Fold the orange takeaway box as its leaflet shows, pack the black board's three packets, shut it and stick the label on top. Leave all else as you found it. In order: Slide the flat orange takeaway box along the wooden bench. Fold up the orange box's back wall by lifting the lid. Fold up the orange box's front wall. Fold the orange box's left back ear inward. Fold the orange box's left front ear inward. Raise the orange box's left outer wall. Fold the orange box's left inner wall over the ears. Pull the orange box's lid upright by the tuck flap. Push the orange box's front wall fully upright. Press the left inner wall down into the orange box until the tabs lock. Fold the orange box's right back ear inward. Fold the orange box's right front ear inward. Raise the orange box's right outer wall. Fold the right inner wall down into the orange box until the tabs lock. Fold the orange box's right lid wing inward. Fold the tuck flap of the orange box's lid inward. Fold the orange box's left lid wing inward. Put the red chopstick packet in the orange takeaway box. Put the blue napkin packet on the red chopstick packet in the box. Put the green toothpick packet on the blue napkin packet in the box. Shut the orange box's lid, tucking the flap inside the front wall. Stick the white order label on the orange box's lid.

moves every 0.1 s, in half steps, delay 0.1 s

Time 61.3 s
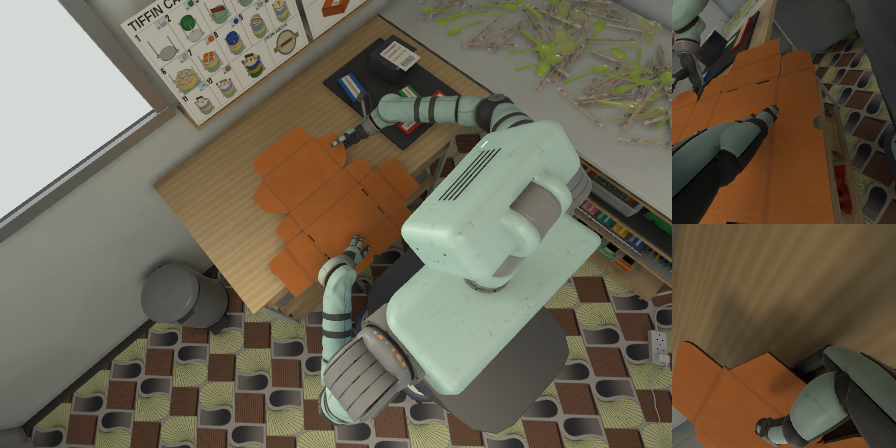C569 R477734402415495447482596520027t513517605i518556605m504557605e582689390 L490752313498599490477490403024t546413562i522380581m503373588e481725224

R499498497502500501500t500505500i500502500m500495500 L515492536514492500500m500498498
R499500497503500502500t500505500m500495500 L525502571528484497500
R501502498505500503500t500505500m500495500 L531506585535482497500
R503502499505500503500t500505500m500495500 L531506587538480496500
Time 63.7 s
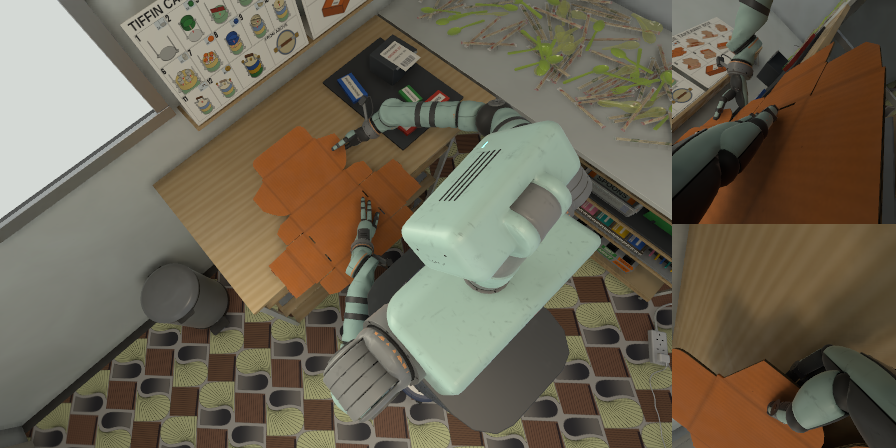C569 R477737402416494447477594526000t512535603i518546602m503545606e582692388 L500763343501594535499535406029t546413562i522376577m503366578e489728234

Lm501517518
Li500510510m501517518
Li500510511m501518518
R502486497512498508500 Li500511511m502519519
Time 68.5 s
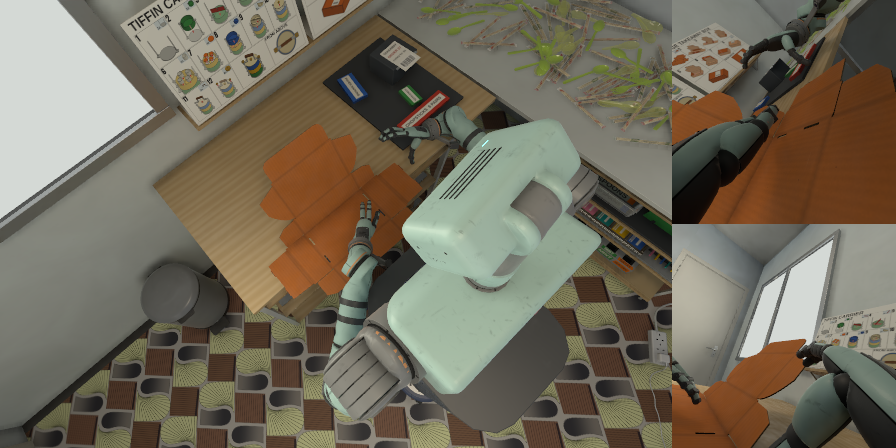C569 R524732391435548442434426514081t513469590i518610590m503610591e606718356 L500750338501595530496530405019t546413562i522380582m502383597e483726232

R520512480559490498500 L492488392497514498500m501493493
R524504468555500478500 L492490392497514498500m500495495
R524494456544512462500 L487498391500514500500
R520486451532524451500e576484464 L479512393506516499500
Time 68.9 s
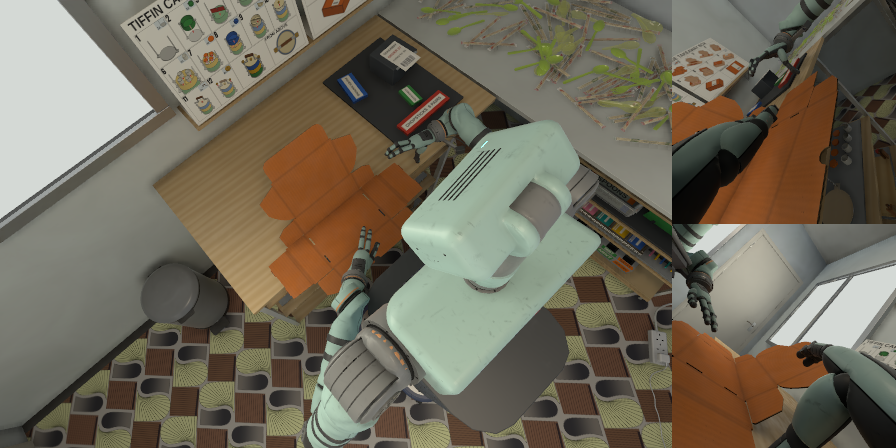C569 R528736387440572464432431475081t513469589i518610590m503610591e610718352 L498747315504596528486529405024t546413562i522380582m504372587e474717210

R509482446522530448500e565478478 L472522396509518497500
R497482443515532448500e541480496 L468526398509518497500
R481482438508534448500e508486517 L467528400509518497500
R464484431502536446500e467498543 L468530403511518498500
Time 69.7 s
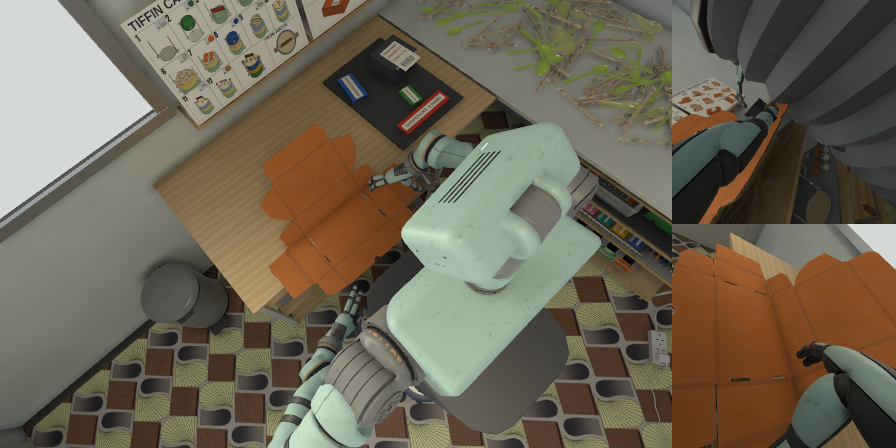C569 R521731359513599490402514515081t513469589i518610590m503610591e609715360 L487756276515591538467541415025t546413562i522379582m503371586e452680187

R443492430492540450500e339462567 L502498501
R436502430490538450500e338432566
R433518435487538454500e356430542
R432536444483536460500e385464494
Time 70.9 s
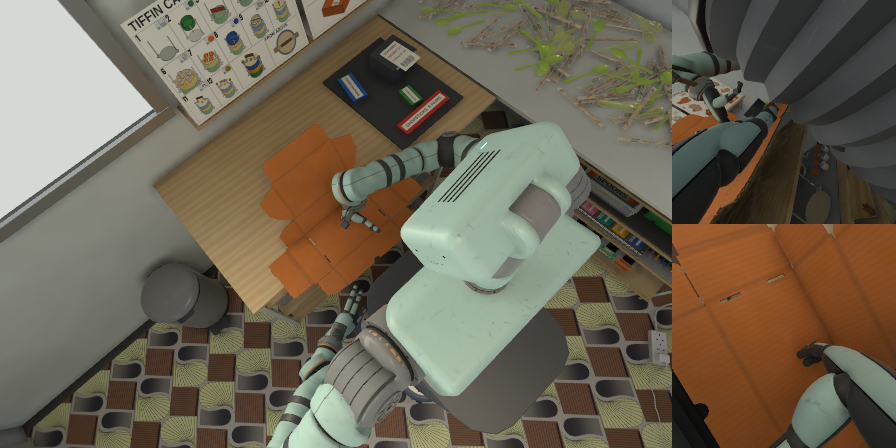C569 R498736335553575461440566545081t513469589i518610590m503610591e556701374 L487756277515591538466540415025t546413562i522379582m503371586e452680187

hold
hold
hold
R536502526511500517500 L480486527491494503500
R568508549521500530500e608536511 L457476555482490505500
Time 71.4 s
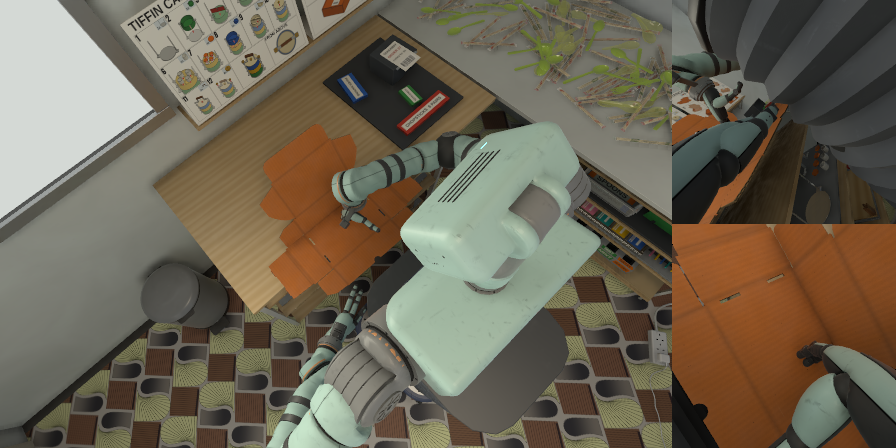C569 R498736335553575461440566545081t513469589i518610590m503610591e556701374 L487756277515591538466540415025t546413562i522379582m503371586e452680187

R570522550521500530500e619546489 L455472566478490507500
R558534540515500524500e605542475 L454472568478488507500
R533524522510500514500e562524481 L455476569478486507500
Re517508492 L459482571477486506500
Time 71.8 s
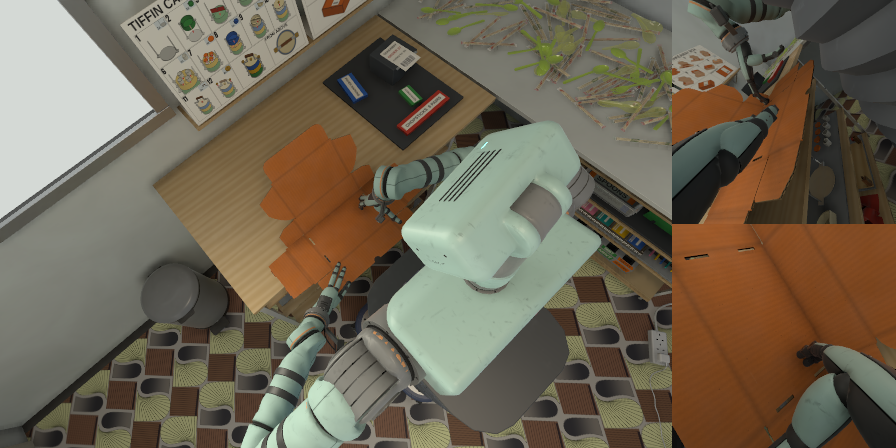C569 R512742346535590473428544553081t513469589i518610590m503610591e580710372 L476751290508597524472525407025t546413562i522379582m503371586e445683196

L467492576477486506500
L478504574480486506500
L489518546488490504500
L498530513
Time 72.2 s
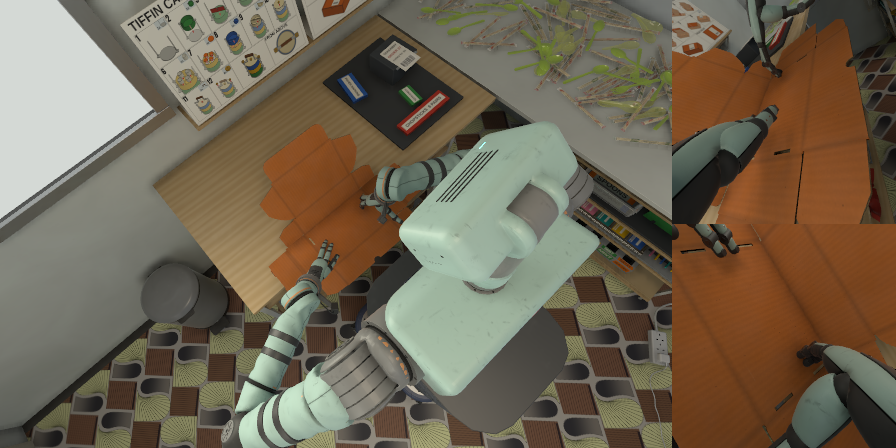C569 R512743347534591475427542554081t513469589i518610590m503610591e583711371 L468750308502600506483506402025t546413562i522379582m503371586e439693213

R504504498 L502532494499500502500
R502510497 L502526489
R501512498 L500514493
R500512500
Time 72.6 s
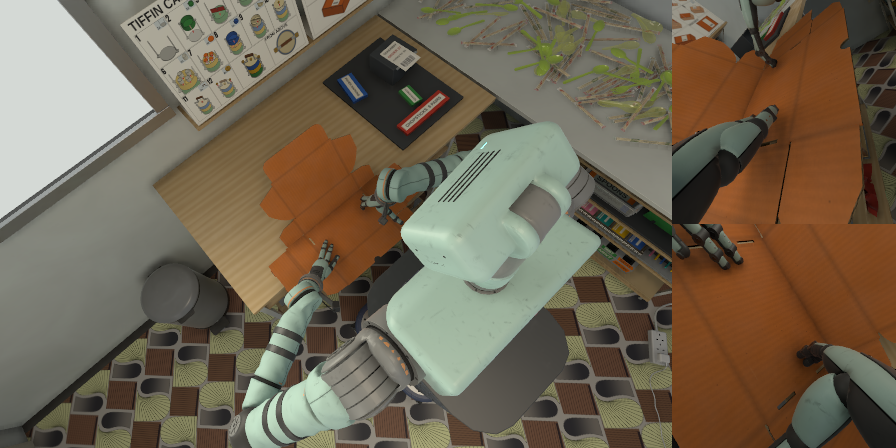C569 R513745347534591475427542554081t513469589i518610590m503610591e583712371 L468756307501600506483506402027t546413562i522379581m503369582e441696214

Li500501501m501503504
R503508499m500502501 Lm501504505
Li501501501
Rm500503501 Li501502502m501505506
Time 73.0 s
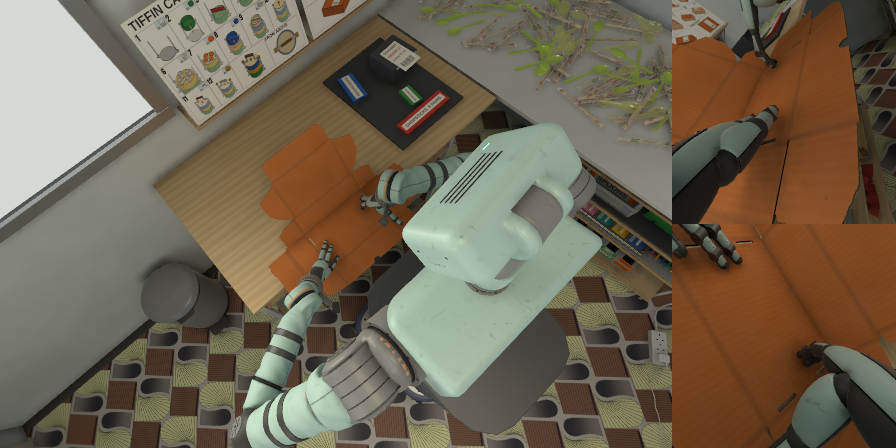C569 R512745347532592476426540555081t513469589i518610590m503609590e584712370 L468757307501600507483507402028t546413562i522378579m503367581e442697214

R502506501 L500502500i500503503m501506507
R495506508m501504501 L496502507
R488506518 L488502514m501506507
R483508522m500507499 L484502518i499502503m500506507
R482508524m499510497 L484502518m499506507
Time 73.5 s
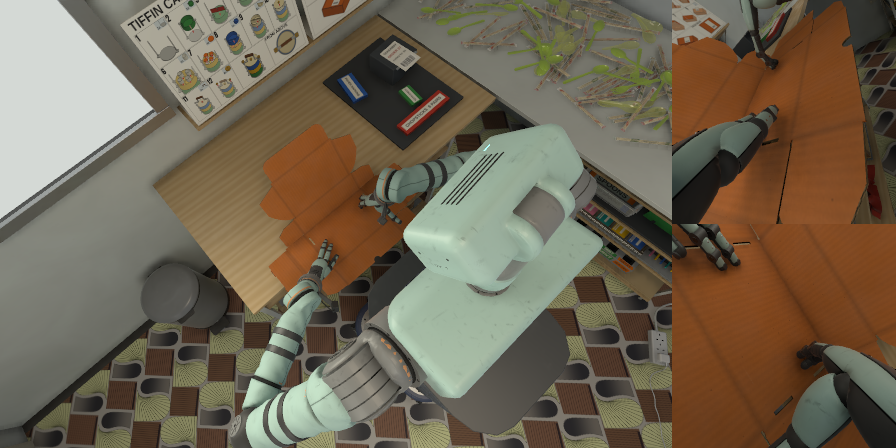C569 R511745348532592477426539555081t513469589i518610590m504605593e583712370 L467757308501600507483507402026t546413562i523380581m505369582e441697215

R489508517m499512496 L490504512i499502503m499506507
Rm499514495 Li499502502m499507508
Rm499515494 Lm498507508
Rm498516493 Li499501501m498507508
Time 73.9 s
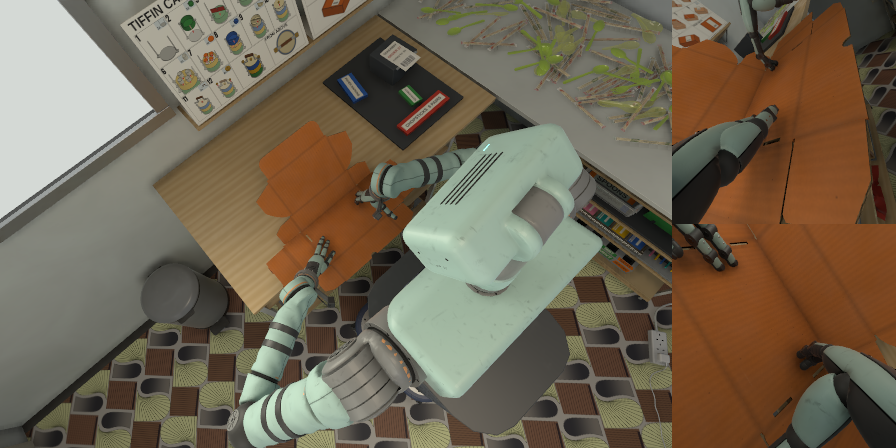C569 R509745351532592476426540555081t513469589i518610590m504604593e581711371 L465756311501600507483508402026t546413562i523380582m505369583e440696217

R499506504m498517493 L499502502m498508509
R499496504 L498492506
R496486499495500492500m499511495 L497480508m498508508
R474472474488500485500m500499500 L499470504i500499499
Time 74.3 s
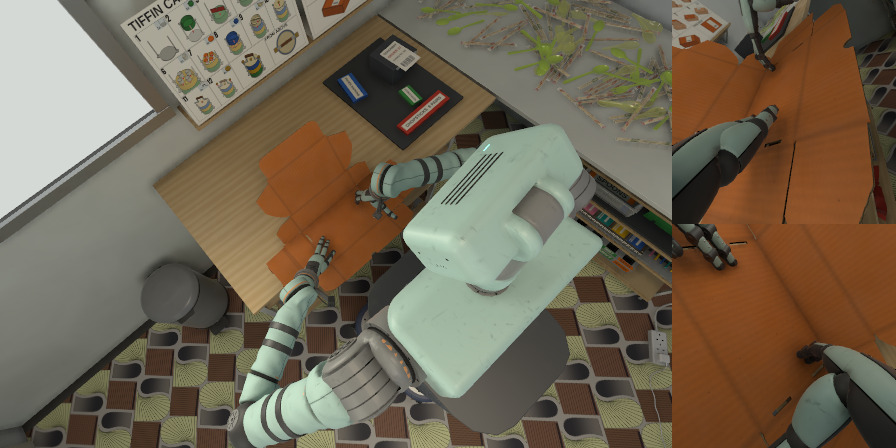C569 R509745351532592476426540555081t513469589i518610590m503619588e581711372 L465756311501600507483507402024t546413562i522381583m505372586e439696218

R453464448482498476500m501492503 L503470495499500502500m498505505
R443462437480498472500m501491504 L521484464508504498500m500497497
R447464439481498474500m501493503 L538500434518510495500m501494494
R469476463488498485500 L544508421523512494500
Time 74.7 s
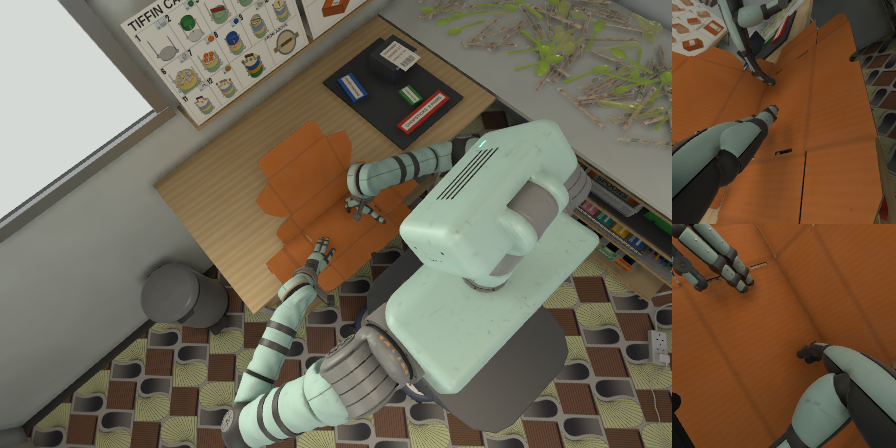C569 R500738342546582466434557548081t513469589i518610590m503614589e562704374 L467751309501600509482509402022t546413562i522380582m503378593e439693215

R493490488 L546510422523512494500m501496496
Rm500499500 L548510424520512494500m500498498
L546512425520514494500
R502498501500500500500 L544512426523514494500
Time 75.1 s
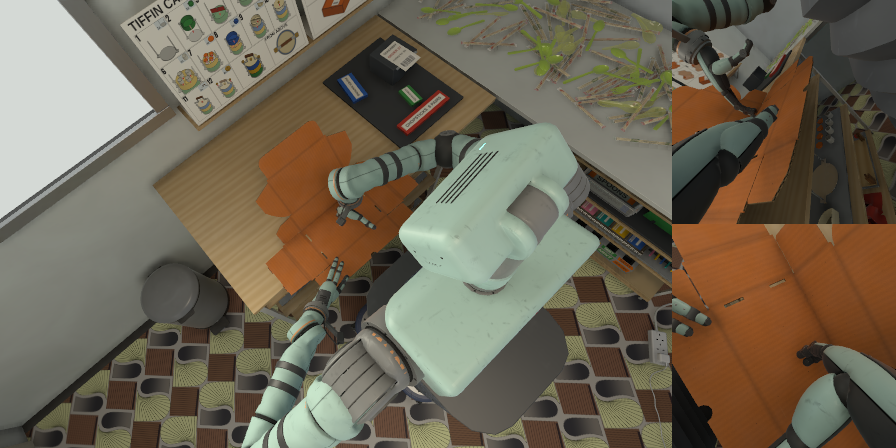C569 R496735337552577463437564545081t513469589i518610590m504611591e555700374 L476753292508596525474526407025t546413562i522380582m504371586e446687197

L541510429520512494500
L526506457512506496500
L510500488
hold
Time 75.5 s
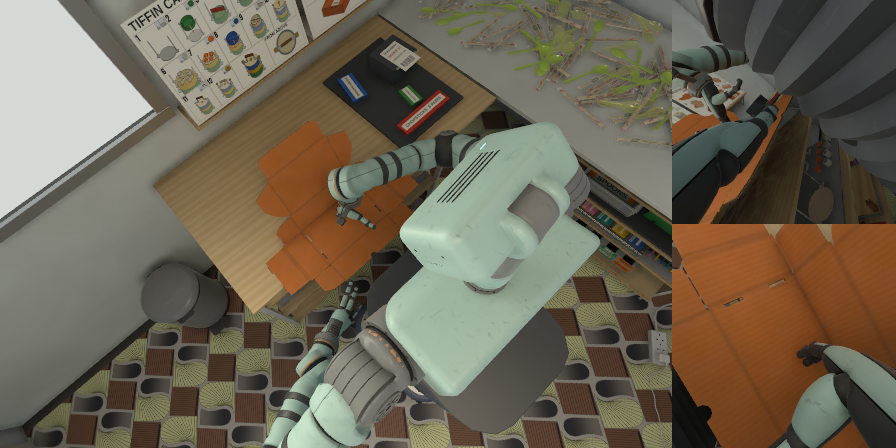C569 R495735337552577463438564545081t513469589i518610590m504610591e554700374 L484755279514591538468540414025t546413562i522380582m504371586e451680188

L502498501
hold
hold
R504498498e502506494
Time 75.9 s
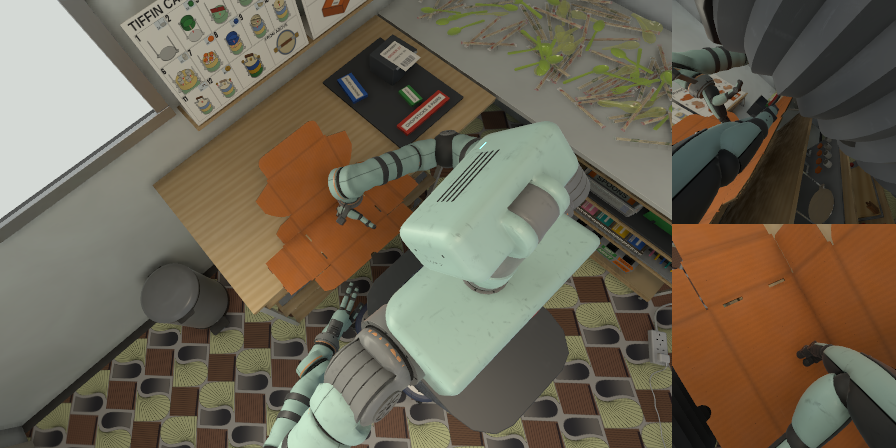C569 R496735338552577463438564545081t513469589i518610590m504610591e554700374 L484756279514591538468541414025t546413562i522380582m504371586e451680188

L503498502
hold
hold
R503496499
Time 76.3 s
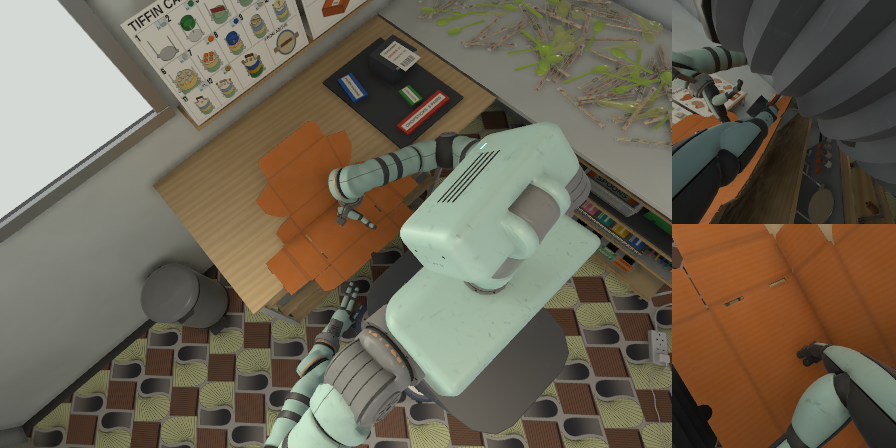C569 R496735337552577463438564545081t513469589i518610590m504610591e555701373 L485756279514591538468541414025t546413562i522380582m504371586e451681188

hold
R503506499 L503520502506502499500
R500524500 L505560510513504494500
R500530500500502500500 L508578524516506494500
R500524500 L511574541516504494500
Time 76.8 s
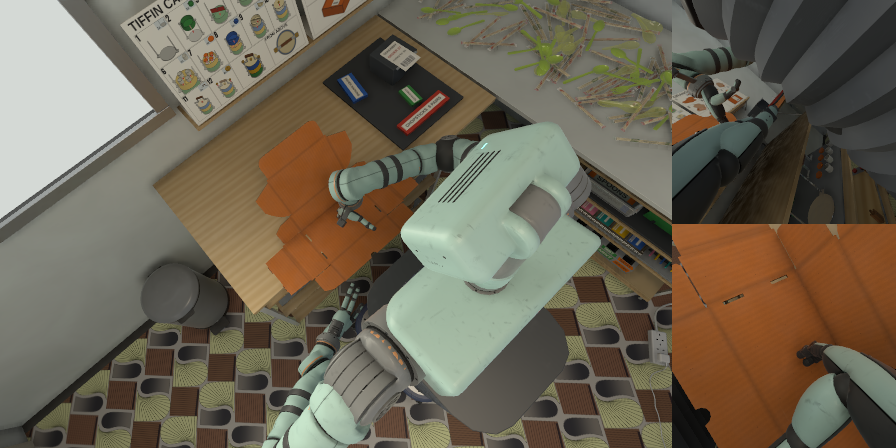C569 R496739337552577463438564545081t513469589i518610590m504610591e555703372 L485765281518588544468547418025t546413562i522380582m504371586e451686191

R502518501 L518550560512502496500
R506520499e506520483 L522520579506502499500
R506522499m500504500 L517486569
Rm500505499 L508452532497500501500
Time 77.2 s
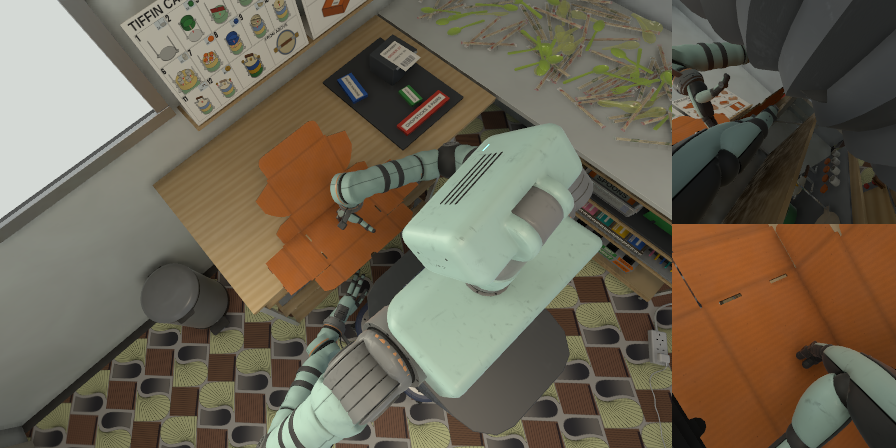C569 R495741337549579464436561546081t513469589i517609590m503607591e557706369 L489773295521584550467554423025t546413562i522380582m504371586e453701204

Rm501507499 L496434509494500501500
Rm501508498 L489432510494500501500m500499499
R507518500i501503498m501509498 L480436520496500502500m500499498
Ri501504498m501510497 L471442529493500503500m499498497
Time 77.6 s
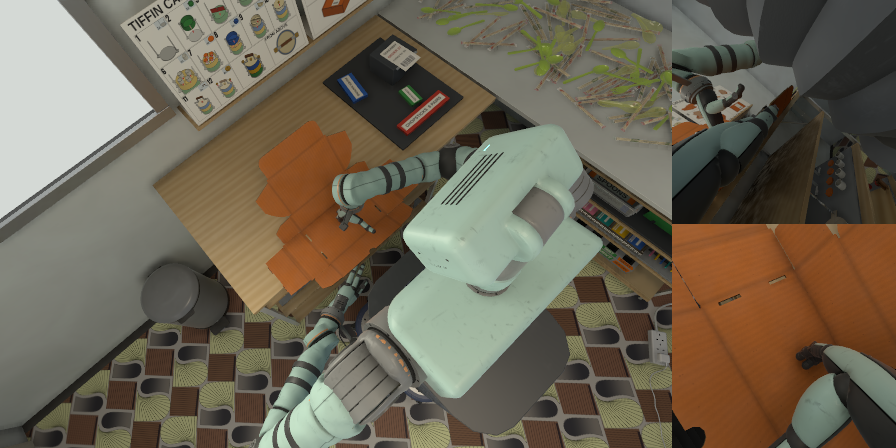C569 R495742337548580465435560547081t513469589i517608591m503606592e557707369 L488760298520586547466551421024t546413562i522380582m505374589e449697203

Ri501504498m501510497 L462452540493500503500m498495494
Rm501511497 L457468548492500502500
Ri502504498m502511497 L452488552491498503500m496495494
R503518502i502504497m502512496 L452508552491498503500m495494494
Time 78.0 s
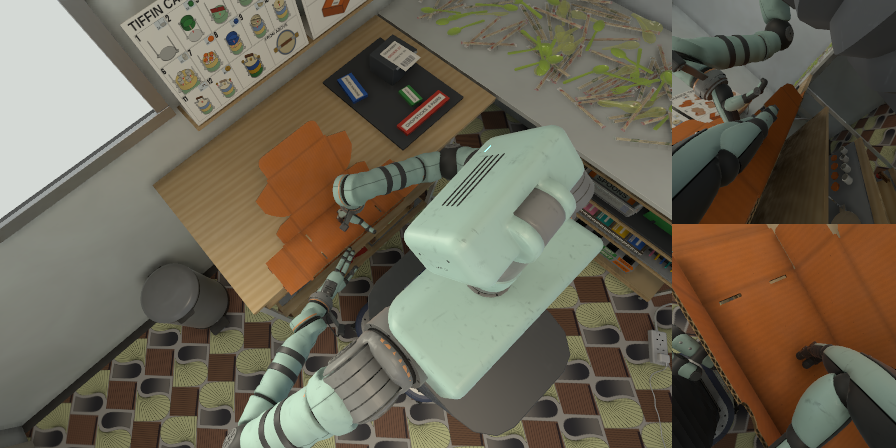C569 R495742337548581465435559548081t513469589i517609590m503607591e557707369 L480753306517589541464545418023t546413562i522380582m509375590e440691209

L462514540492498502500m494494493
Rm502513496 L479508522m493495494
Rm502514495 L501492491m492497496
Ri501504497 L524470456498500499500m491498497
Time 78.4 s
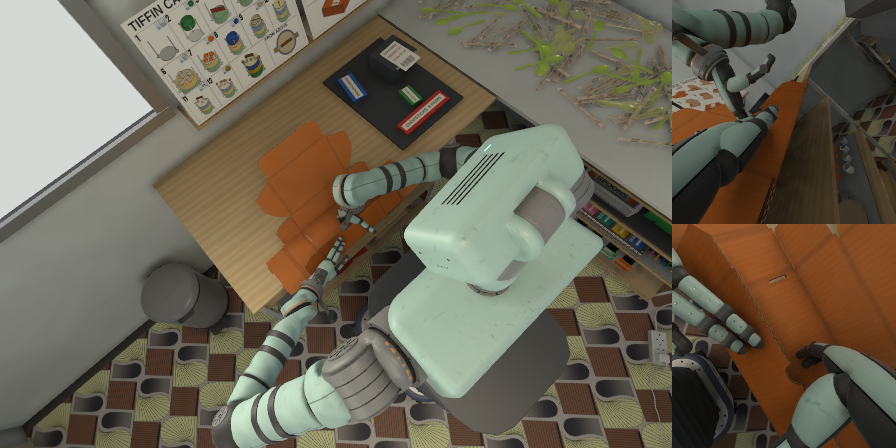C569 R495742337548581465435559548081t513469589i518610590m504607592e557707369 L475754312516591538463541417026t546413562i522380582m508368582e435689218

Rm501516494 L520452432494504501500m491500501
Rm501517493 L492444428484508506500m492501502
Ri499500500m501518492 L469446437480510509500m495502503
Ri499498502 L458458454481512507500m502503504
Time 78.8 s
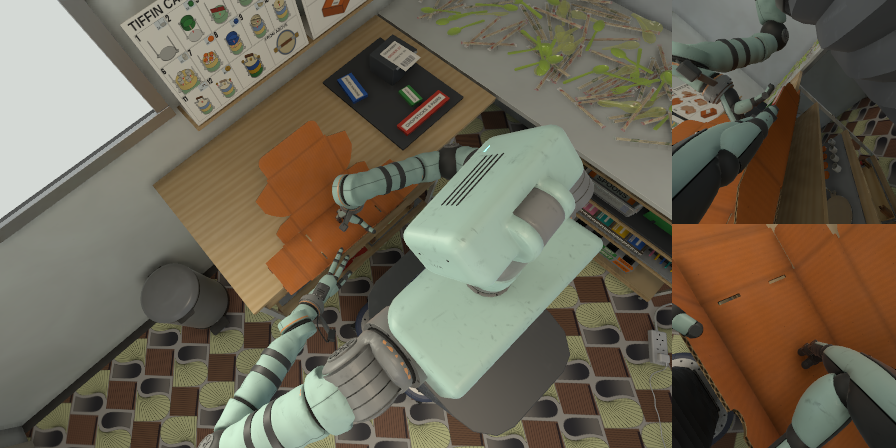C569 R495742337548581465435559548081t513469589i519613587m503606592e557707369 L476744297514594531458534416027t546413562i522380582m498368581e433677208

Ri499497502m502519491 L456466464484512506500m505503504
R507520500493498493500 L452474478487512506500m505502502
R508522498497498498500i499497502 L447486497491510503500m503501501
R508524498499500502500m502520490 L441494507493510503500
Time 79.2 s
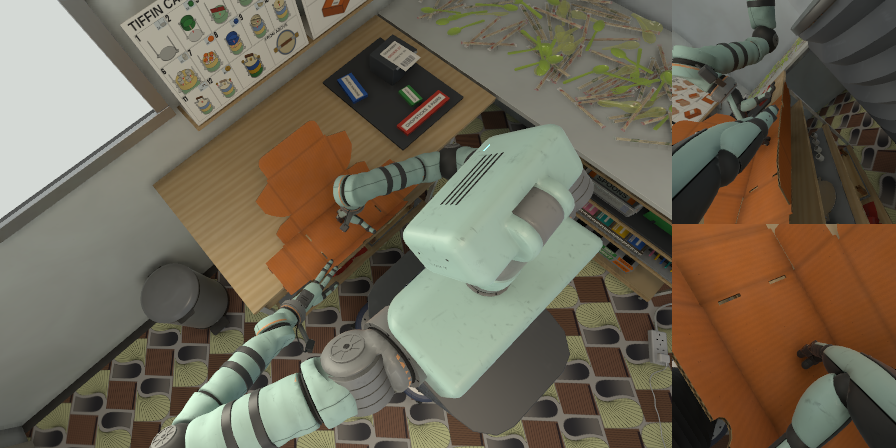C569 R495742337547582467434557548081t513469589i518611589m503606592e558707369 L466737290511597520449523417025t546413562i522380582m503371586e426652215

R509526497501500503500 L440498508492512505500
R509526497503498507500m502520489 L425498513491514506500e488448566
R512528496507498512500m502520489 L405496517491518506500e492456564
R512530496508500513500m502520489 L397498519488520507500e492470567
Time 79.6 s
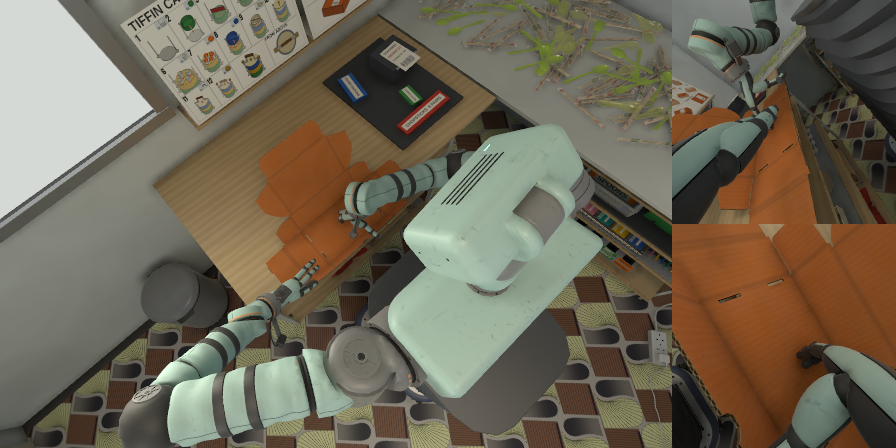C569 R496744337538588472429547552081t513469589i517610590m503607592e562711367 L453737291510598516442518421025t546413562i522380582m503371586e422638229

R509528497507500514500 L396500523488520507500e492488557
R507520497505498508500e517506497 L402508534490520508500e493510555
Rt499500500m499491506e508506495 L411518545491522511500e491530561
R503510502i502497503m498486509 L416524552490522512500e492546564
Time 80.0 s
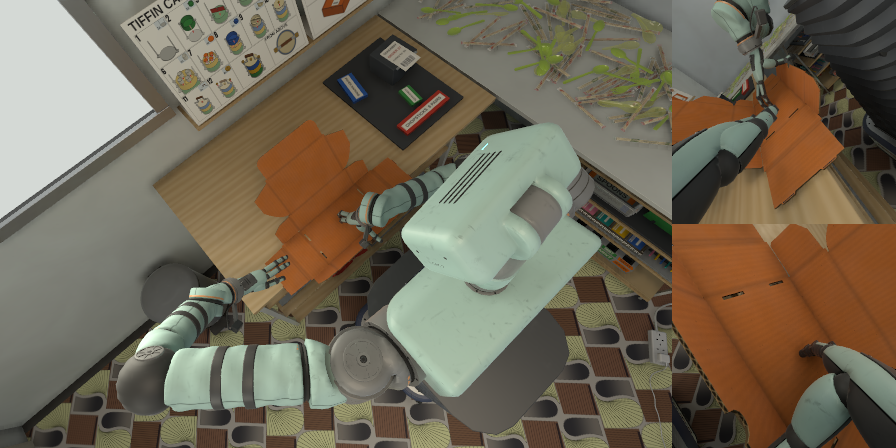C569 R497747336526595482423532556081t514468589i516613587m505626581e569714364 L428738298506600506428509431025t546413562i522380582m503371586e420635242

R503510502496500495500t498501500i502496504m498485509 L419526555491522511500e496558562
Rt498501500i502496503m499486508 L449518538495514508500e499542542
Rm499486508 L486506515
Rm499486508
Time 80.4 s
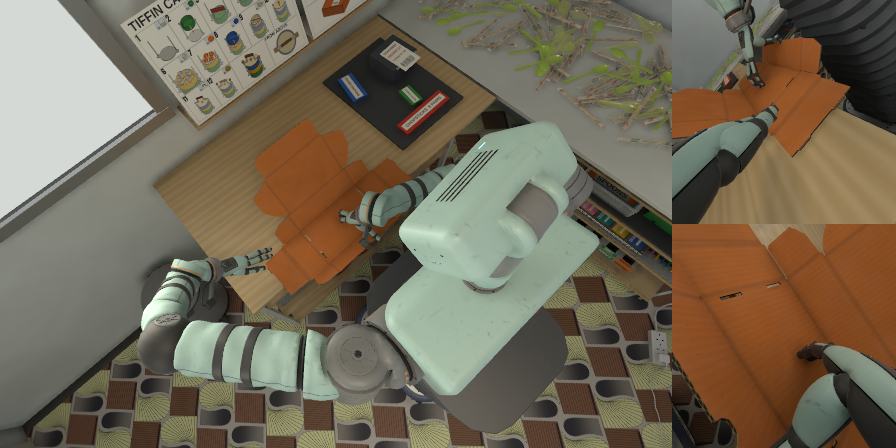C569 R497747336525595482423531556081t512469589i517611589m504617586e570715364 L414743307501600499419500441025t546413562i522380582m503371586e419645255

Rm499486508
Rm499486509
Rt500501500i501497502m499486509 L502498501
R506510499t500504504i500495504m499488509 L497502512499502502500
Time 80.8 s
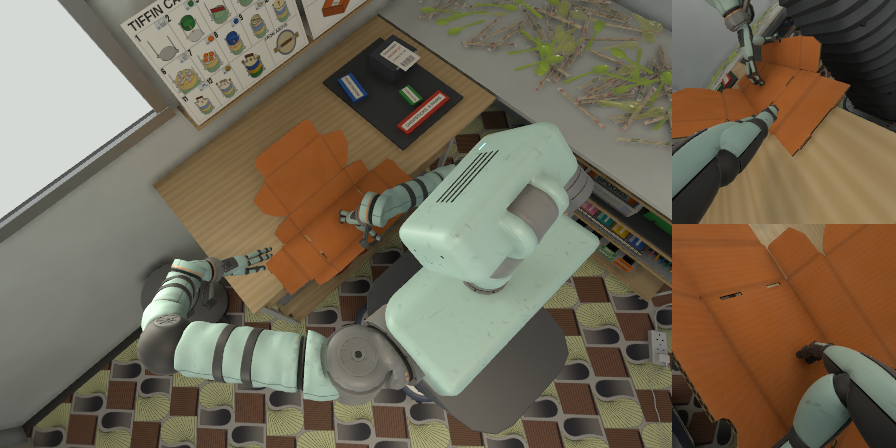C569 R497747336525595482423531556081t512469588i518610590m504614587e569715364 L414743307500600500419500441025t546413562i522380582m503371586e419645255

R503508502494498494500t501509508i499491507m500486511 L485512538498504503500
R502508504494496491500t501511510i499489509m500486512 L478518560497504505500
R501508506t500504504i500488508 L482522567497504505500
R499510504t500497497i500487508m500486510 L497524567497502505500
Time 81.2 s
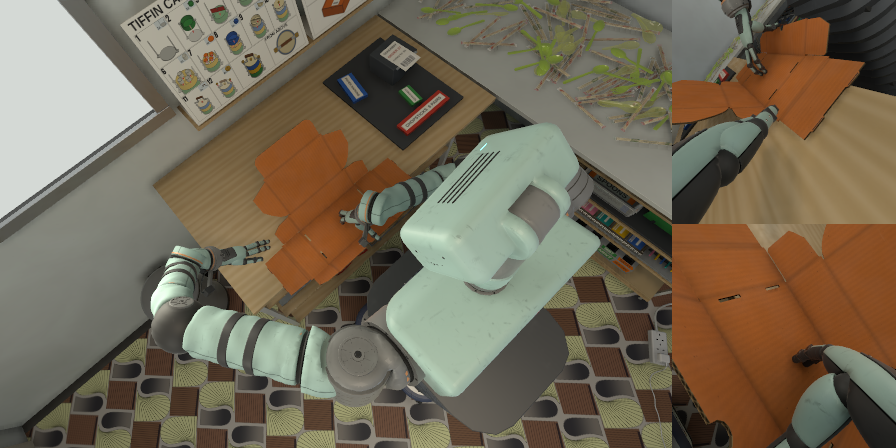C569 R496746337525595483422531555081t514472593i518603596m503610593e569714364 L410746316498600498418497443025t546413562i522380582m503371586e421650263

R497512505492500490500t499497496i500492505m500484510 L521522564
R498512503490500489500i500493504m500484509 L539510542
R501512503492500487500t500505503i500495501m500496501 L545486496501494503500
R501512503490500486500t500508506i500495502m500496501 L547468461502488501500
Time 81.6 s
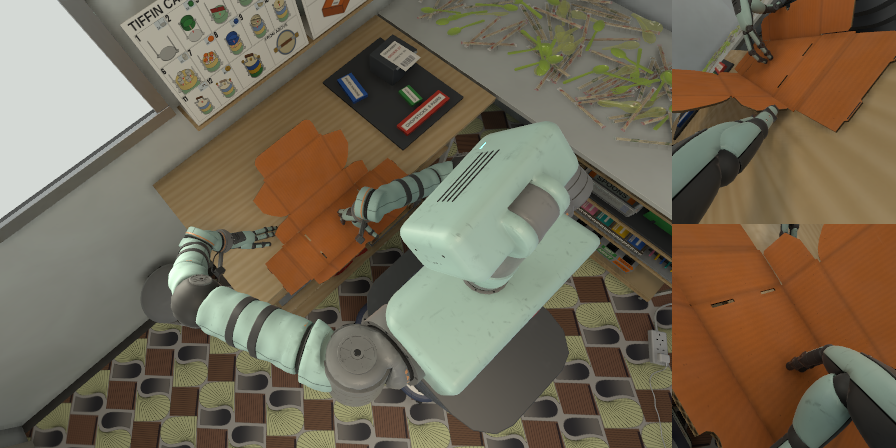C569 R494745338526595482422532554081t513469590i518593603m504602598e567713365 L415750326496600497418494443025t546413562i522380582m503371586e424656273

R499512502490500486500t500508506i500495501 L550462449500484500500
R498510503490500486500t500506504m500497501 L556466455500480500500
R499510504490500486500t500506503i500494501m500497501 L563472465501480498500i501499499
R499510504492500487500t500506503i500494502m500497502 L570478481499480497500
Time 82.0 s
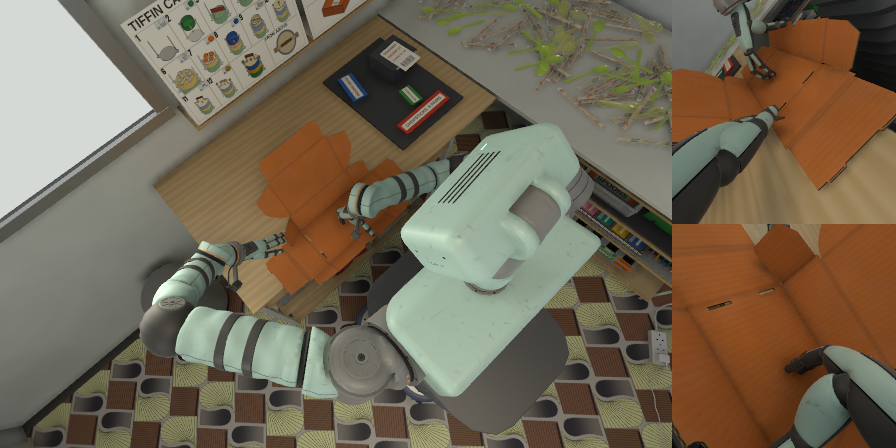C569 R493745339530593478424537553081t513479597i517589603m503598599e565712366 L427743316495600497427494432025t546413562i521380582m503371586e421642261

Rt500507503i500494502m500496502 L573484505499480497500i502499498
Rt500511505i500494503m500493505 L571492527501482498500i502500499
Rt500511504i500494502m500493504 L563506543500484500500i501500499
Rt500510503m500492504 L545512544498488499500m501499499
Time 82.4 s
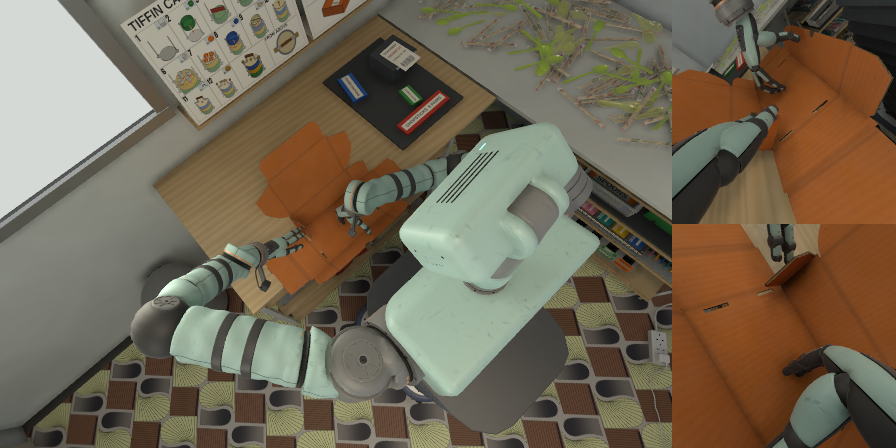C569 R492744340532592477424539553081t513488601i517585605m503595600e563711366 L442741318496600496438495422024t546413562i523380581m503372587e421636261

Rt500509502i500495501m500491504 L521506526500494500500i499500500
Rt500508502i500497501m500490505 L497496493503498499500
Rt500488497i501512496m500497503 L470490451508500495500m500499499
Rt500489498i501512496m499497504 L454490420510500492500
